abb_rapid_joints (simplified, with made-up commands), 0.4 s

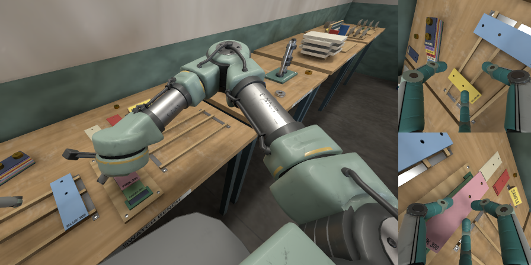R joints 103 19 -102 130 -159 103 -43, 483 -9 78, 65 13 -75, 50 -82 29, 41, tips 0 -32 146, 19 11 144, -26 19 147. L joints 122 51 -114 137 -138 95 -50, 466 243 115, 54 10 -84, -24 -93 -27, 72, tips 0 44 147, 38 -22 147, -38 -21 147. Torso joints 222. Base. Camera 96 -43 465, 63 -40 -67, -53 -85 0
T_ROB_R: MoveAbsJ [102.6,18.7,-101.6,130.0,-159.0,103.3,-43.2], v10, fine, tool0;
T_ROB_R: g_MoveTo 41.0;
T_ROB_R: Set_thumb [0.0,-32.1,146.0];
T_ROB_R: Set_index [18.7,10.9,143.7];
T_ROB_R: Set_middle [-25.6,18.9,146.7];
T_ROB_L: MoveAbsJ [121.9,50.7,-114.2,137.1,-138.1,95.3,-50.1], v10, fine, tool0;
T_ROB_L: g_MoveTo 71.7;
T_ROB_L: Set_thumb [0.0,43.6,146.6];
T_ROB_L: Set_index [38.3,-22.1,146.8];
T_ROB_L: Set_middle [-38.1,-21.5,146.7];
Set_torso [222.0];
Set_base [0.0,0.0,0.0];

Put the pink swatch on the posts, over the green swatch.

T_ROB_R: MoveAbsJ [101.3,18.4,-103.1,130.0,-160.9,102.9,-42.2], v30, fine, tool0;
T_ROB_R: g_MoveTo 26.5;
T_ROB_R: Set_thumb [0.0,-25.5,144.8];
T_ROB_R: Set_index [17.8,10.2,143.7];
T_ROB_R: Set_middle [-18.4,10.0,143.6];
T_ROB_L: g_MoveTo 71.9;
T_ROB_L: Set_thumb [0.0,44.4,146.6];
T_ROB_L: Set_index [38.6,-22.0,146.7];
T_ROB_L: Set_middle [-38.5,-21.6,146.7];
Set_base [0.1,-0.2,0.0];
